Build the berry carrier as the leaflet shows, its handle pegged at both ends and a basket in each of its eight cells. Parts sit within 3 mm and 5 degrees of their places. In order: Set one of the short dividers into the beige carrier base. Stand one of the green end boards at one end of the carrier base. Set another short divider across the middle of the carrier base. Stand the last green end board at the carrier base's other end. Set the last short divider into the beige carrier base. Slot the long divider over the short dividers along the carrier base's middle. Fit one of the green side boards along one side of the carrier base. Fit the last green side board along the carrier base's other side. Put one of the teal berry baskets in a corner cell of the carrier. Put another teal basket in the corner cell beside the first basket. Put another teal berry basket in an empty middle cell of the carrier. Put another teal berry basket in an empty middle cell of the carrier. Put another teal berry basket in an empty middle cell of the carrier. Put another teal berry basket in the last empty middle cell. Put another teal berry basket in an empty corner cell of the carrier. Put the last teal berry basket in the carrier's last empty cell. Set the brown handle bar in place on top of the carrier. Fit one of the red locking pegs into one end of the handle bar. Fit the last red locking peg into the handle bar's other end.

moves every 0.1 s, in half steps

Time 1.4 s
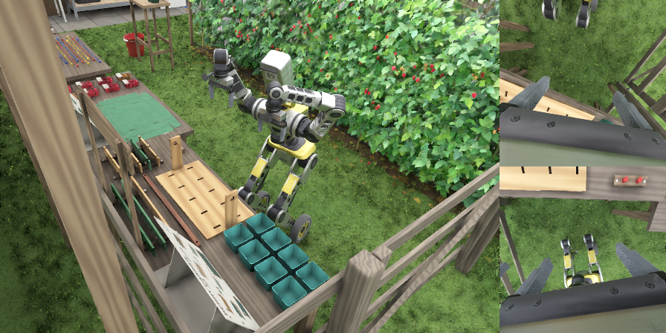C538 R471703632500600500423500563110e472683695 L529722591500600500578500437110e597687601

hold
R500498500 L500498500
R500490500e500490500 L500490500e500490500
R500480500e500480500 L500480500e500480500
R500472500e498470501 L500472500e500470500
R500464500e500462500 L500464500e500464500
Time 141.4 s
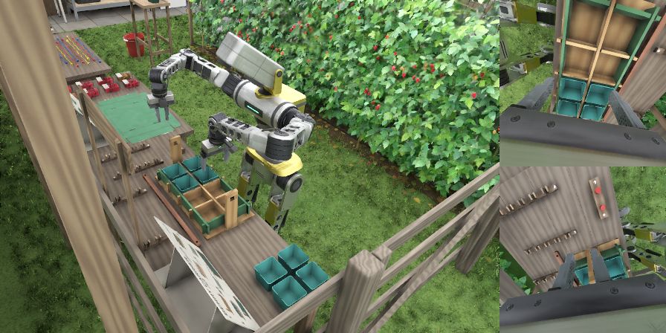C538 R405721615500600500589500545028e426673684 L471727540491599511420499441095e529664486

L551478407498500496500
L551484407497500498500
L552488405495502497500
L552492405
L552498405498500496500e580516497
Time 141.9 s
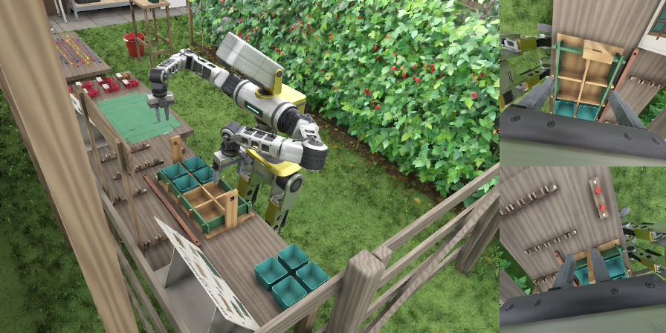C538 R405721615500600500589500545028e426673684 L485723514494599508419500441095e555668481

L552502405496500495500
L550504404495500497500
L552510405
L552514405497500498500
L552518405495500497500
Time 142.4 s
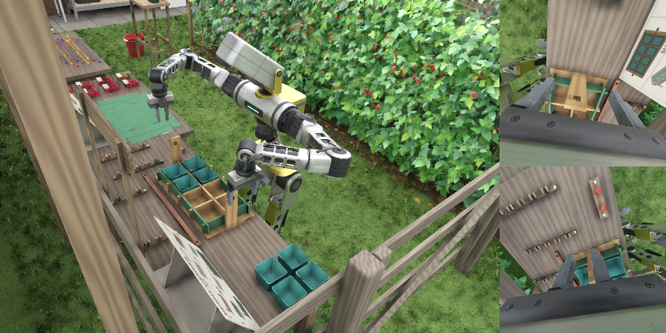C538 R405721615500600500589500545028e426673684 L499725488496600506419500442095e574675482

L551522407495500497500
L550528409
L547532409497500498500e523508508
L546538411495502497500
L547542414
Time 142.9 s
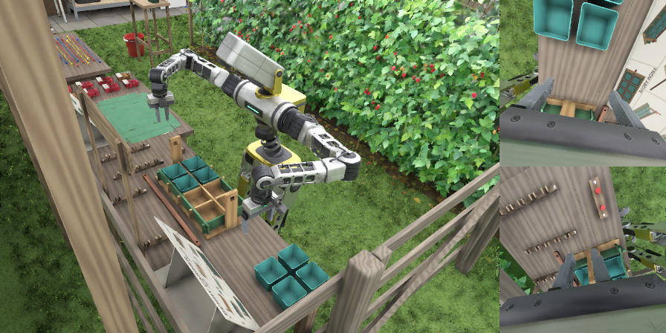C538 R405721615500600500589500545028e426674684 L513733462498600502418500442095e582679484

L545554420497500498500
L541562424
L533572438497500498500
L525576452
L513564473
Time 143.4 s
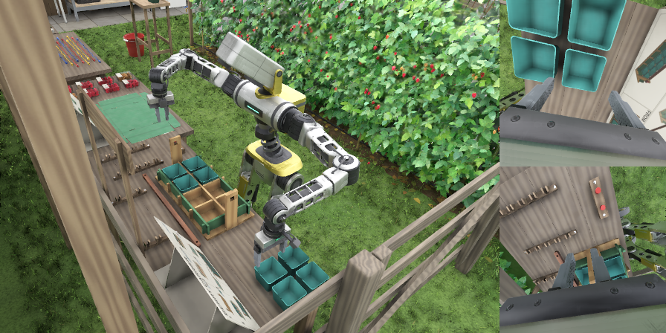C538 R405721615500600500589500545028e426673684 L523749444500600501418500442095e582684484

L504544489
L499522497
hold
hold
L500500500
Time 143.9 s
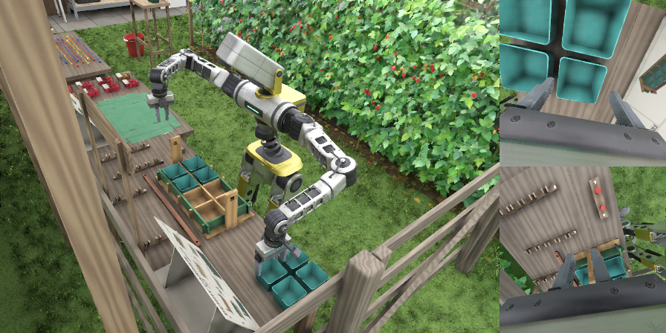C538 R405721615500600500589500545028e426673684 L524757442500600500418500442095e581685483

L500502500
L501518503
L502534505500498500500
L502536504
L502530501
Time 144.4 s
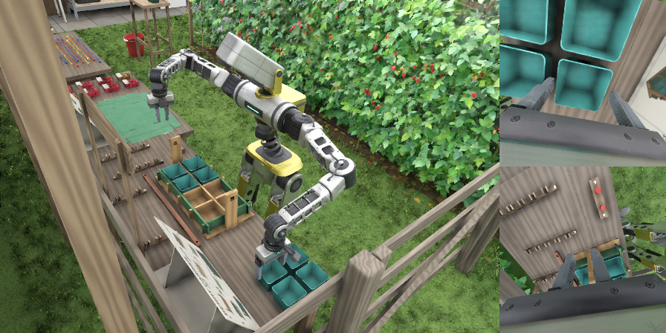C538 R405721615500600500589500545028e426673684 L524763443500600500419500442095e580686483

L500518500
hold
hold
L500498500500500500497
hold
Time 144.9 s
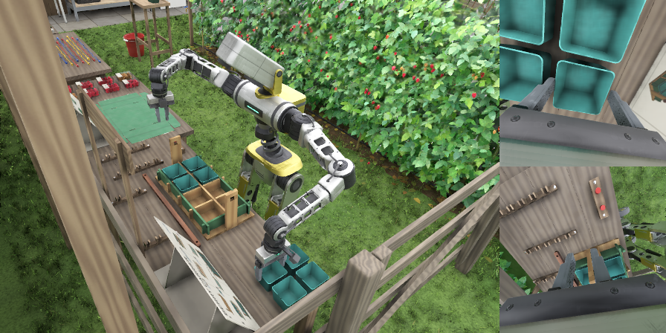C538 R405721615500600500589500545028e426673684 L524765443500600500419500442092e579687483

L500500500500500500497
hold
L500500500500500500497
hold
L500500500500500500497
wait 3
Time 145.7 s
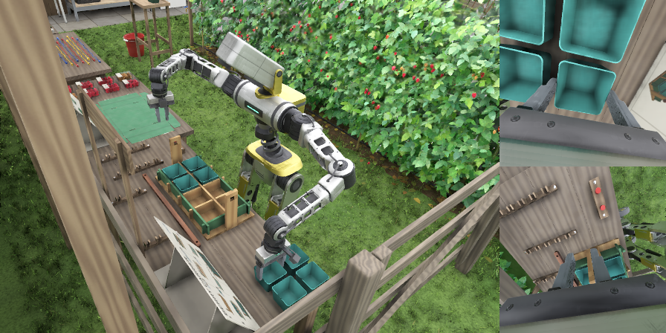C538 R405721615500600500589500545028e426673684 L524765443500600500419500442085e579687483

Re500500500 L498484499e498490499
L494466499
L482444499
L469426501
L454416513
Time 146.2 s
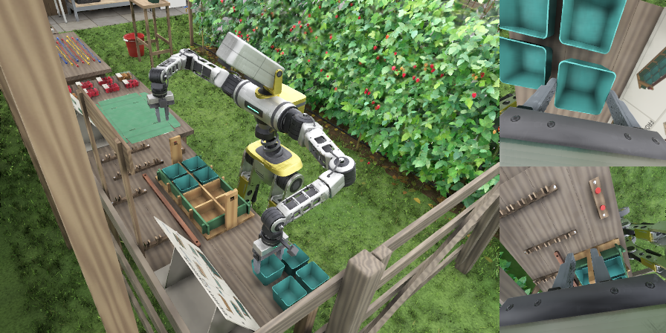C538 R405721615500600500589500545028e426673684 L520754442499600500419500442085e579683483

L446414527
L442418538
L437424547e469470494
L434432555e460464493
L434438559
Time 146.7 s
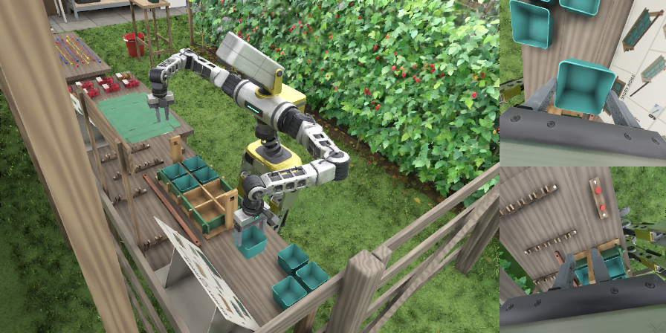C538 R405721615500600500589500545028e426673684 L504732454500600500419500442085e571676481

L434444564
L434448568
L433454573
L432458574
L432462576e437468506
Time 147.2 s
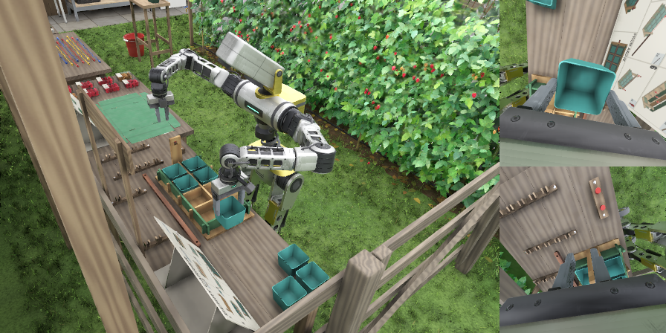C538 R405721615500600500589500545028e426673684 L485718473500600500419500441085e557669480

L432468579e437466510
L435476583e433472513
L434482584502498501500e432478514
L435492585e430482518
L436502588e427484523
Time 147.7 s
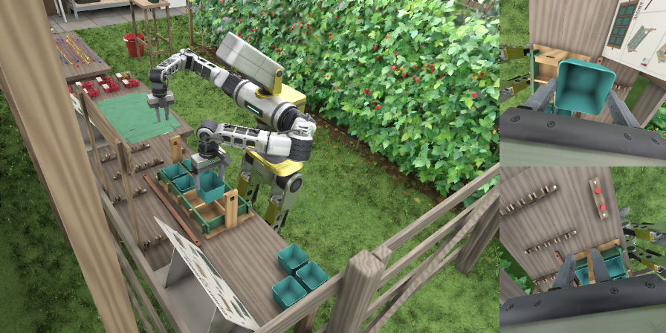C538 R405721615500600500589500545028e426673684 L467712496500600500419500441085e538661484

L441512588
L443522587
L452540585
L459556580e440512525
L469572570e449520521
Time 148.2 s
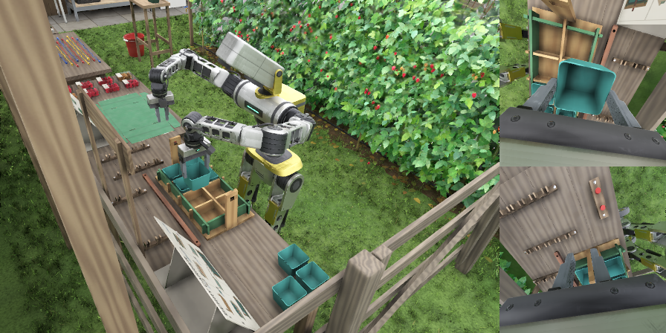C538 R405721615500600500589500545028e426673684 L454719518500600500419500441085e519662492

L480584560e456530516
L494592547e467536509
L503590531
L505572519
L506548510
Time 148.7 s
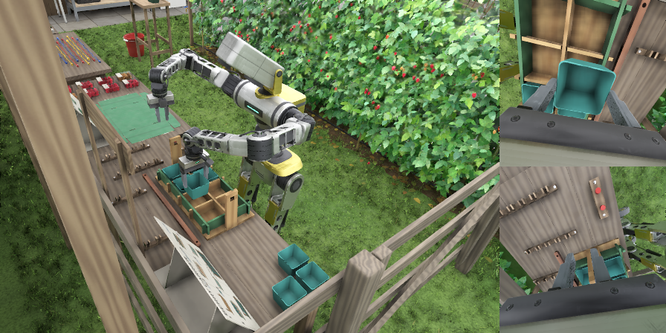C538 R405721615500600500589500545028e426673684 L451744532500600500419500441085e511671494

L504522505
hold
hold
L499514497498498499500
L499528497
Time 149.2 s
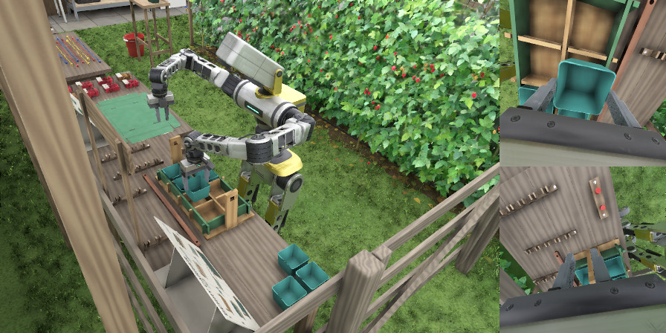C538 R405721615500600500589500545028e426673684 L452748532500600500420500440085e510673494

L500542500
L500548500e492522502
L500546500e491518504
L500538500
L500530500
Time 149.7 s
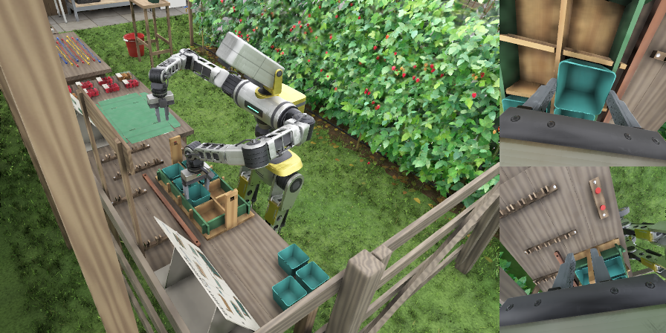C538 R405721615500600500589500545028e426673684 L451759532500600500420500440085e508679495

L500522500
L500510500
hold
L500500500
hold
L500500500500500500505
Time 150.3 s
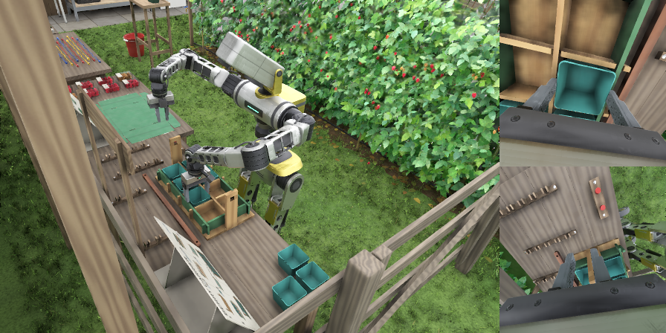C538 R405721615500600500589500545028e426673684 L451762532500600500420500440085e508681495

hold
hold
hold
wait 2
L500480500
L501456498
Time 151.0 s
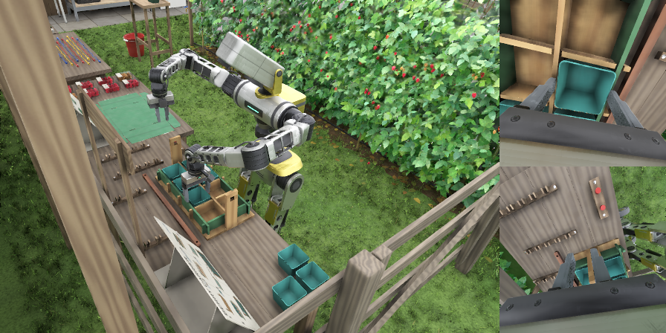C538 R405721615500600500589500545028e426673684 L452761532500600500420500440090e508680495

L507432495
L517414487500500500505e530450487
L533408475e546448480
L549416463e563452474
L563430450
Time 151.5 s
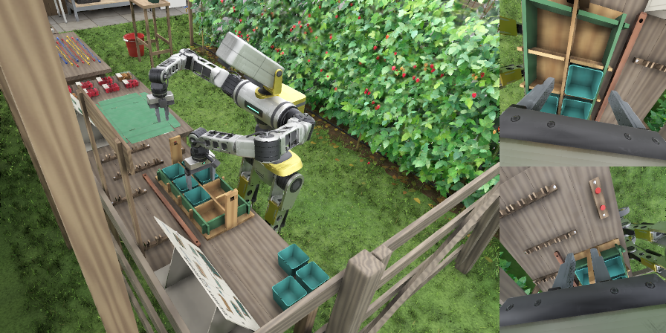C538 R405721615500600500589500545028e426673684 L458739527499600500420499440095e519668490

L571444444501502498500
L576458440
L579468437
L583480435e603502480
L584488433e604508488
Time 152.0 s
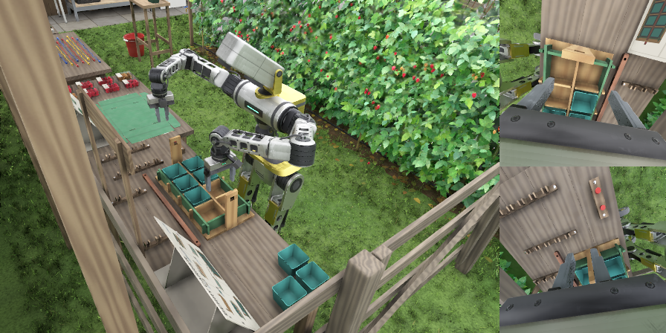C538 R405721615500600500589500545028e426673684 L480727510500600500419500441095e546665482

L584494433e602518494
L584500433
L583504435498502499500
L583508435
L583514435
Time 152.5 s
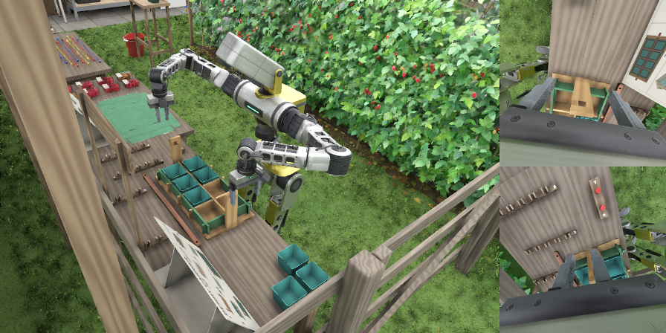C538 R405721615500600500589500545028e426673684 L503727491500600500419500442095e575674482

L584520433
L583526435
L580530435500502500500
L579534437
L577540438
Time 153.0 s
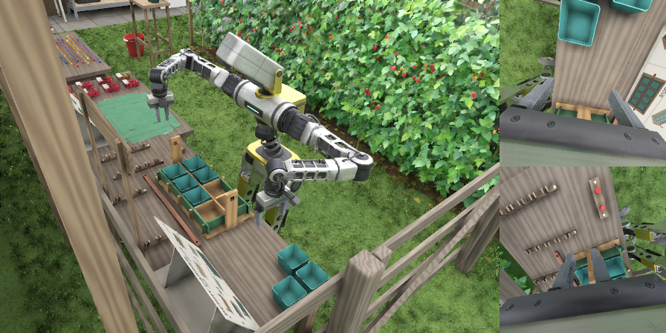C538 R405721615500600500589500545028e426673684 L526735473499600500418500442095e596685491

L573548440
L571556444
L562564452e522518522
L550570461e513514514
L528560475e504508505
